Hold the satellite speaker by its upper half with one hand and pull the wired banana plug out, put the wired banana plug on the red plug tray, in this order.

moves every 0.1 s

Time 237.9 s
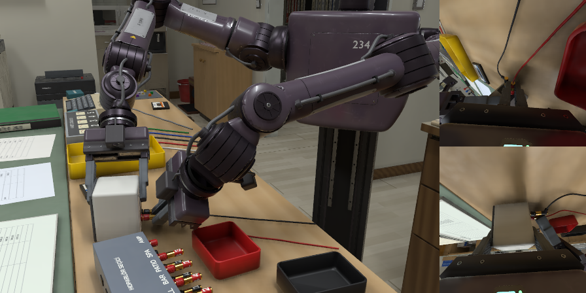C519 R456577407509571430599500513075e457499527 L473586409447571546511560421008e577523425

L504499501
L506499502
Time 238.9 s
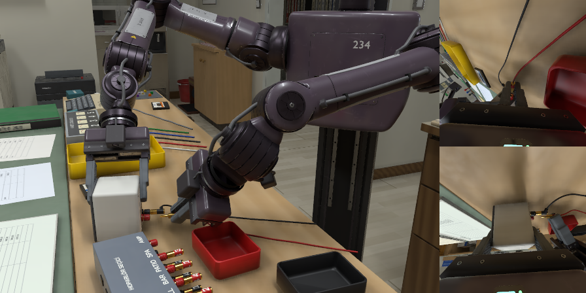C519 R457577407509571430599500513075e457499527 L481586410447571546511560421008e588519417

L506499502
hold
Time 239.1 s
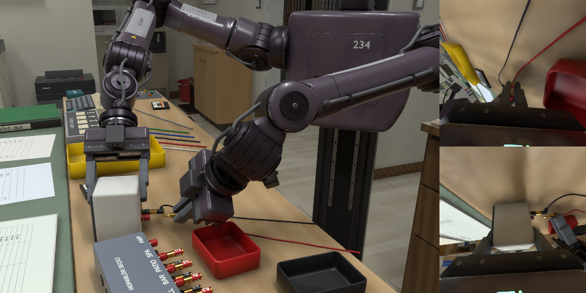C519 R457577407509571430599500513075e457499527 L482586410447571546511560421008e589519416

hold
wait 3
L502500500
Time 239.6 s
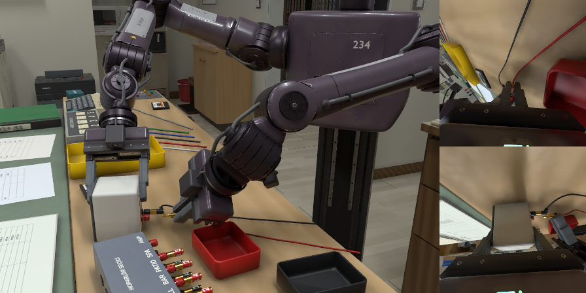C519 R456577407509571430599500513075e457499527 L482586410447571546511560421008e589519416

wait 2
L501499501
hold
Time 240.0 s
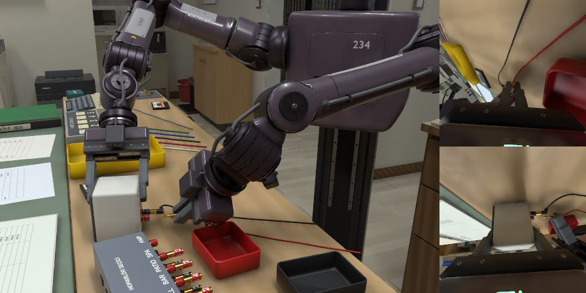C519 R456577407509571430599500513075e457499527 L481586410447571546511560421008e589519416

R501499501500500500527 L502498500
L504493500498501498500
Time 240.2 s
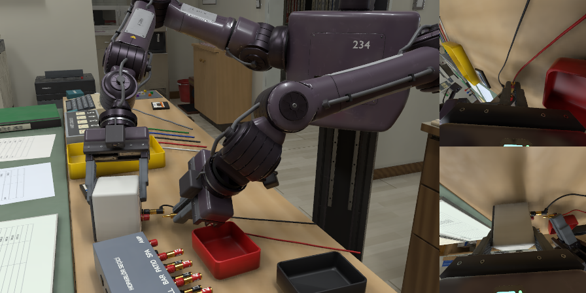C519 R456577407509571430599500513075e457499527 L482586410447571546511560420008e589519416

L506487498495501495500
L508482496492501493500
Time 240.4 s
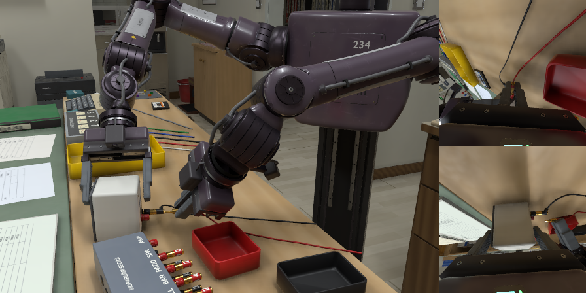C519 R456577407509571430599500513096e457499527 L483582409451576543513555418008e588516417

L512480493490502492500
L514482489490502491500
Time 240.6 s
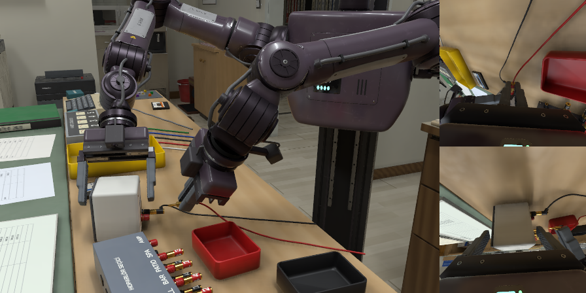C519 R456577407509571430599500513102e457499527 L485578407456582537515547413008e587510419

L515486486490502491500
L517489483490502491500
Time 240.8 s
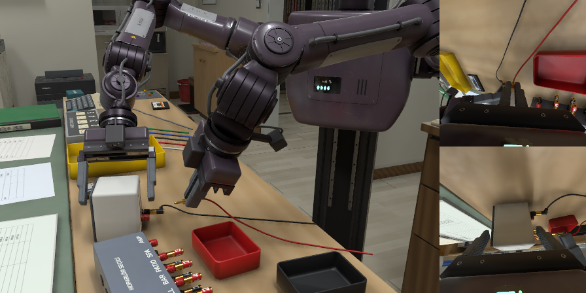C519 R456577407509571430599500513102e457499527 L488575403463587531517540410008e585505422

R501498502 L519492480490502491500
R500491508 L519496478490502491500
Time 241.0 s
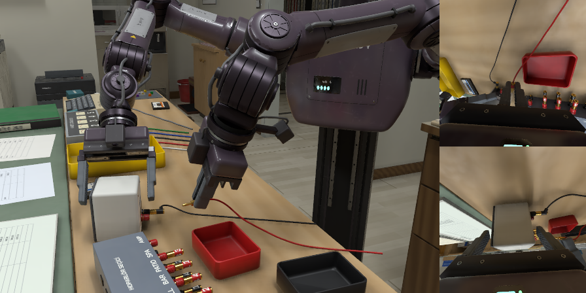C519 R456577408509571430599500513102e457499527 L492574398470592525518531407008e583502424

R499483516 L520500477490502491500
R498470524 L519502479491502492500
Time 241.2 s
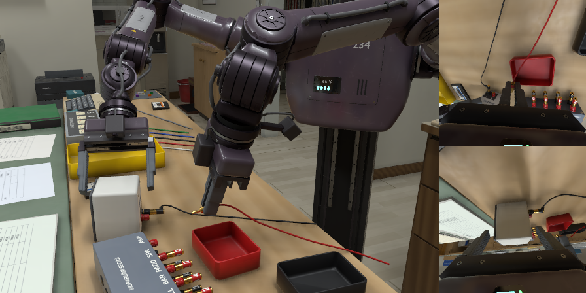C519 R456572412509571430599500513102e457499532 L496574393476595519518523404008e581500427

R497461530 L517505481492502493500
R499465527 L514507486493501494500
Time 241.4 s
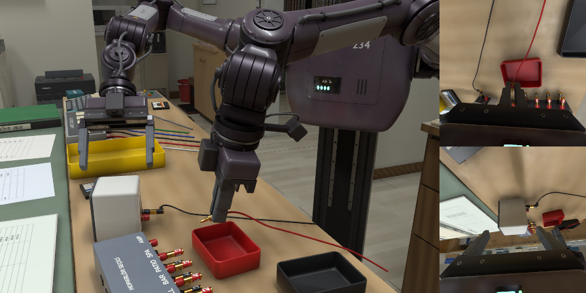C519 R455563419509570429599500513102e458501541 L499576389482597514518517403008e579501429

R500475519 L510507490495501496500
R500487510 L506505494
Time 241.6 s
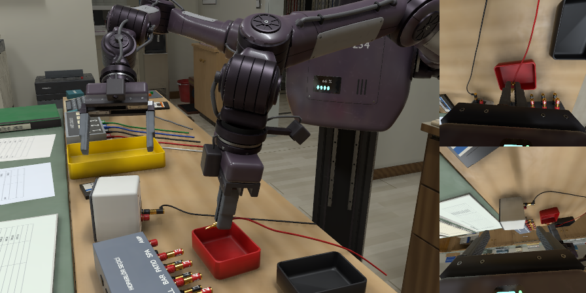C519 R455559422509570429599500513102e458504546 L501577387484598511517513402008e578501430

hold
L503500501
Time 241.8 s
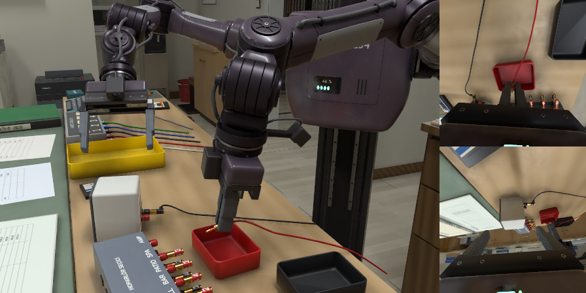C519 R455559422509571430599500513102e458505547 L501578387484598511517514402008e578502430

hold
R501498501
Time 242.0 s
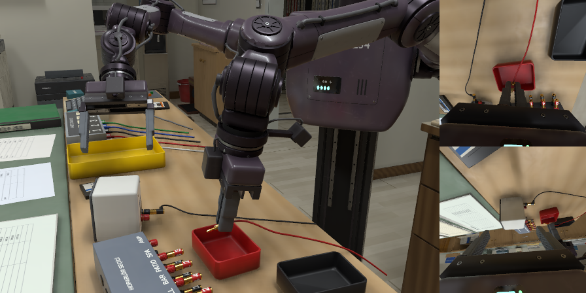C519 R455559422509571430599500513102e458504546 L501577387484598511517514402008e578501429

L502499501
hold
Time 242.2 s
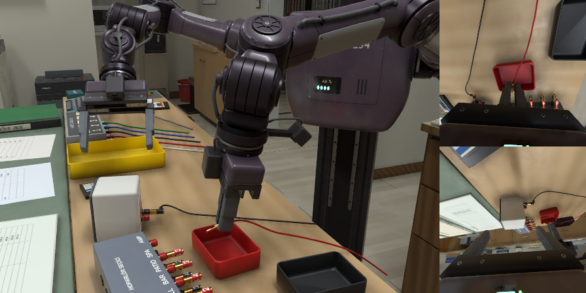C519 R454559422509571430599500513102e458504546 L501577387484598511517514402008e578501429

L502505501
L503513502499499500500
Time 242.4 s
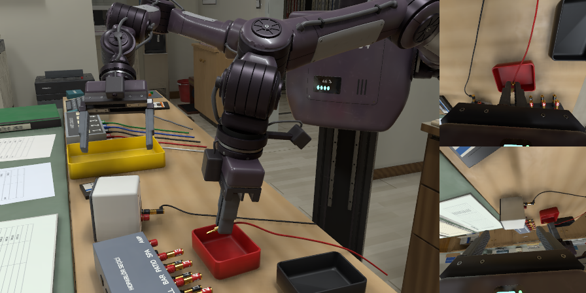C519 R454559422509571430599500513102e458504546 L501579387484598511518513402008e578502429

L503519502
L503519501
